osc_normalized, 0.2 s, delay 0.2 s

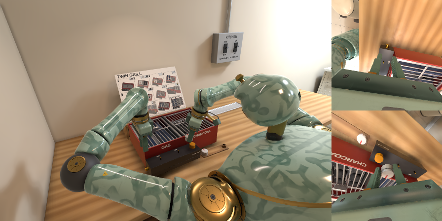R 463 41 149, 19 16 -97, -67 74 0, 34. L 473 268 177, 0 -1 -100, 100 -1 0, 28. Base. Camera -81 432 606, 81 -40 -43, -46 -89 -4

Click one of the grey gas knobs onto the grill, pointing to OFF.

[0.000, 0.082, 0.000, -0.007, 0.003, 0.005, 1.00, 0.000, 0.000, 0.000, 0.000, 0.000, 0.000, 0.50, 0.000, 0.000, 0.000]
